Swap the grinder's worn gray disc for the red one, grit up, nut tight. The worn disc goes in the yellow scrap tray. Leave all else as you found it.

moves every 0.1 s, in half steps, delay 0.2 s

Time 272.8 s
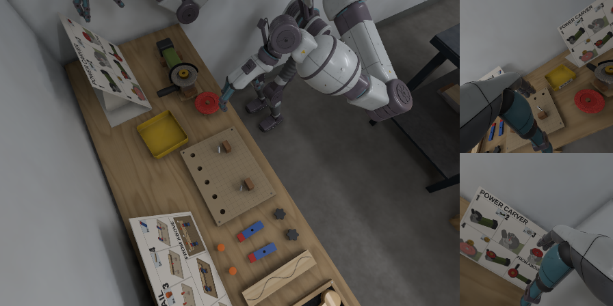C567 R377681481500600500415500448119t521487652i530630654m506630655e447719534 L511684382499600499585501553119t521514652i530370654m506370654e634682376

hold
B500501500
B500503501
B501506502
B501509502
B501512503
B501515504
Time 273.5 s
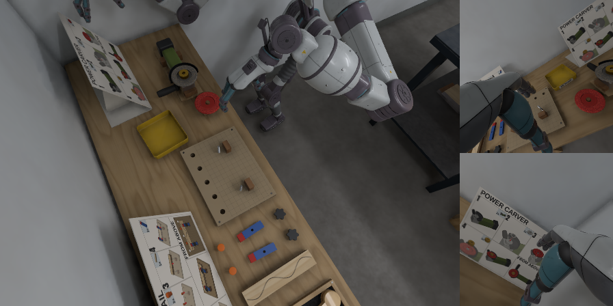C567 R377681479500600500415500448119t521487652i530630654m506630655e447719533 L511684382500600499585501553119t521514652i530370654m506370654e635682376

B502518505
B502521505
B502524506
B502526507
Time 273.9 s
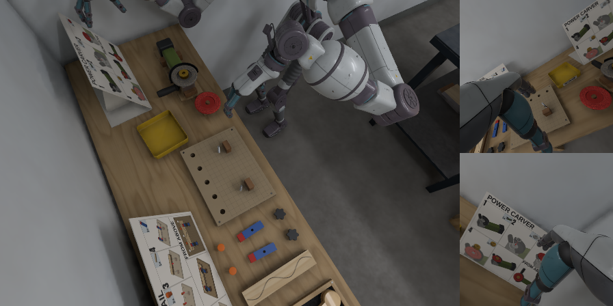C567 R380681473500600500415500447119t521487652i530630654m506630655e450719527 L515684377500600499584501554119t521514652i530370654m506370654e639682371

B503529507
B503531508
B503533508
B503534509
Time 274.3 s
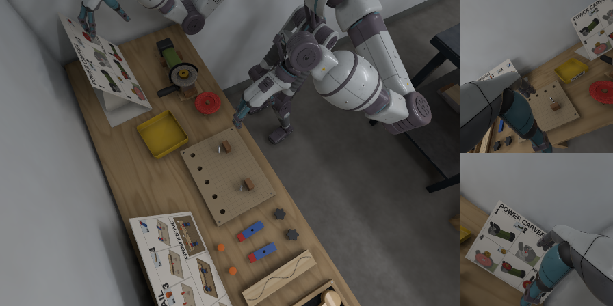C567 R386681459500600500416500445119t521487652i530630654m506630655e455719515 L524684365500600499583501556119t521514652i530370654m506370654e647682363

B503536509
B503538510
B503540510
B504540511
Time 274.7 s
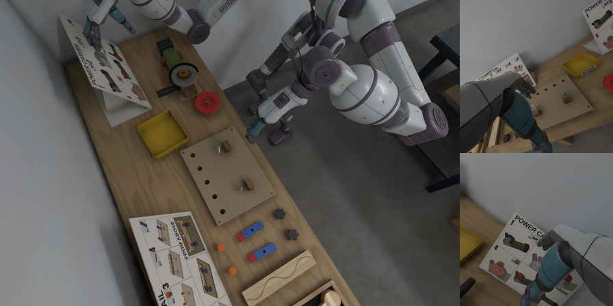C567 R393681444500600500418500443119t521487652i530630654m506630655e462719499 L533684353500600499582501558119t521514652i530370654m506370654e658682352

B504541511
B504542511
B503542511
B503542511
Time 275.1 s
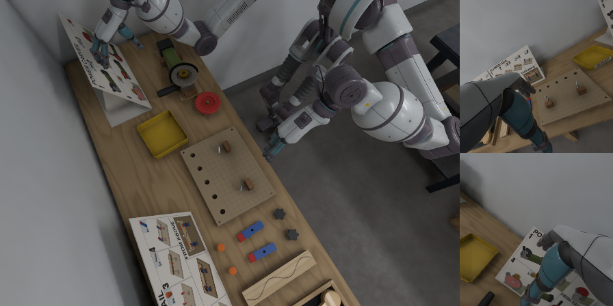C567 R405681421500600500420500441119t521487652i530630654m506630655e470719481 L547684335499600499580501560119t521514652i530370654m506370654e671682340

B504542511
B504542510
B504542511
B503541511
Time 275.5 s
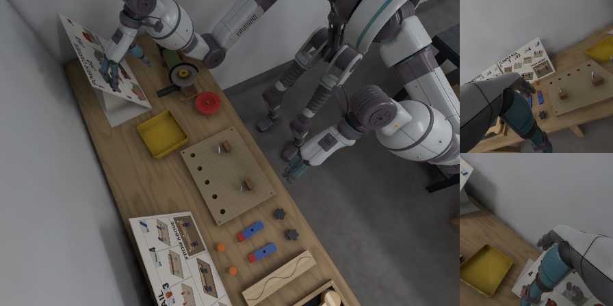C567 R415681403500600500421500438119t521487652i530630654m506630655e480719463 L560684321500600499578501562119t521514652i530370654m506370654e685682328

B503540510
B503538509
B504537509
B504535510
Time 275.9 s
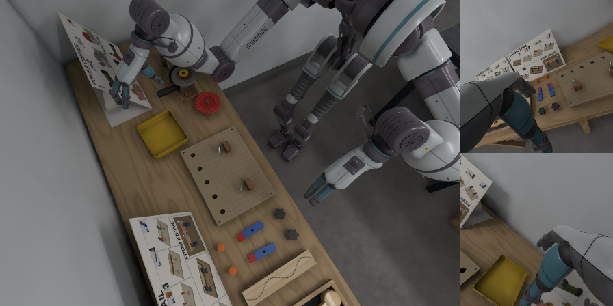C567 R429681381500600500423500436119t521487652i530630654m506630655e490719445 L576684304500600499576501565119t521514652i530370654m506370654e699682316

B503534509
B502531508
B502529507
B503527507
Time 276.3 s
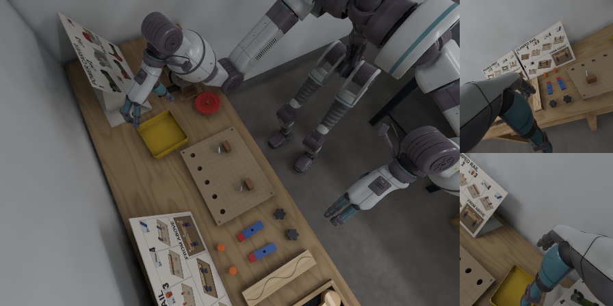C567 R439682364500600500425500434119t521487652i530630654m506630655e499719429 L589685291500600499574501567119t521514652i530370654m506370654e711682306

B503525507
B502522506
B501519505
B501516504
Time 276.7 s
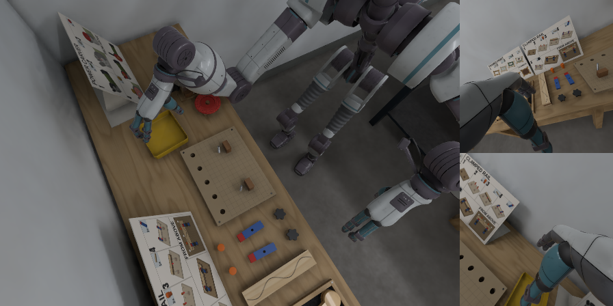C567 R448681351500600500426500432119t521487652i530630654m506630655e507719418 L599684281499600499573501569119t521514652i530370654m506370654e721682299

B501513503
B501510503
B501507502
B501504501
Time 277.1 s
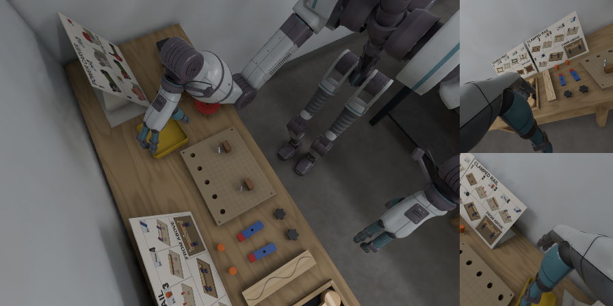C567 R454681344500600500427500431119t521487652i530630654m506630655e511719411 L605684275499600499572501569119t521514652i530370654m506370654e727682295

hold
hold
hold
hold
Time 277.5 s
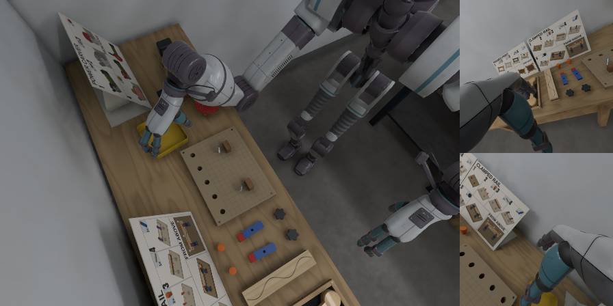C567 R455681341500600500427500431119t521487652i530630654m506630655e513719409 L607684273500600499572501570119t521514652i530370654m506370654e729682293

hold
Re494498509
R500498500e477496523 L500498500
R499496502e461494537
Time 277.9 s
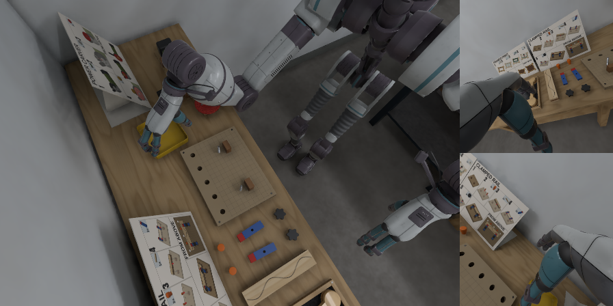C567 R455681341500600500427500431119t521487652i530630654m506630655e513719409 L607684273500600499572501570119t521514652i530370654m506370654e729682293

Re451496543 Le496506493
Re445494543 L500498500e494508490
Re443494543 Le493510488
Re441492542 Le492512485
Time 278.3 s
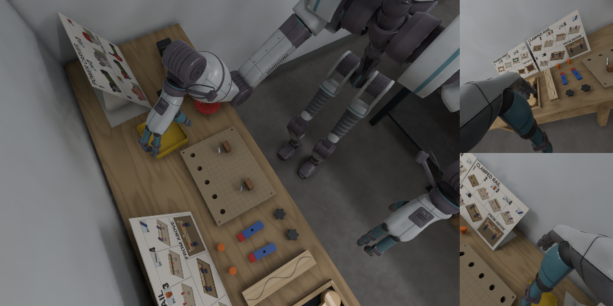C567 R455681341500600500427500431119t521487652i530630654m506630655e506718415 L607684274500600499572501570119t521514652i530370654m506370654e728683293

Re442490538 Le490514485
Re445490533 L500498500e490516483
Re451490528 Le488516482
Re456492523 Le488518484
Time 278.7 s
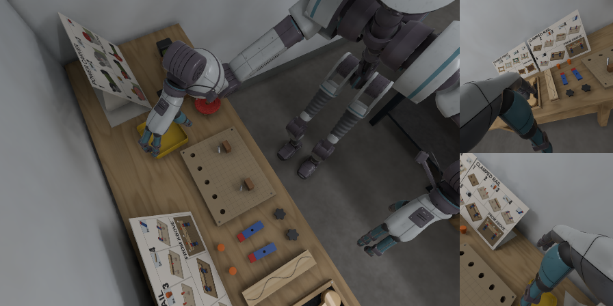C567 R455681341500600501427500431119t521487652i530630654m506630655e494717423 L607684273500600499572501570119t521514652i530370654m506370654e727686290

Re461492521 Le486520484
R500498500e466494518 L498500499e484522483
Re469496514 L498500499e483522485
R498500499e475496510 Le483522485
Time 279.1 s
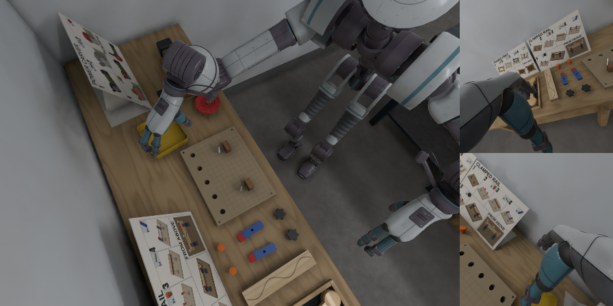C567 R455681341500600501427500431119t521487652i530630654m506630655e485715428 L607684273500600499572501570119t521514652i530370654m506370654e725689287

Re479498509 Le485520488
R500500500e483498508 L500502500e486518490
Re488500507 Le489516493
hold
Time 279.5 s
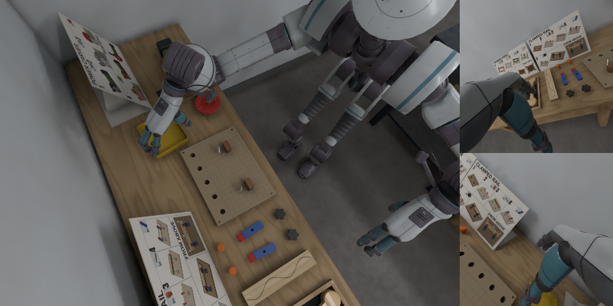C567 R455681341500600500427500431119t521487652i530630654m506630655e479714431 L607684273499600499572501570119t521514652i530370654m506370654e721694284

R500502500
hold
hold
hold
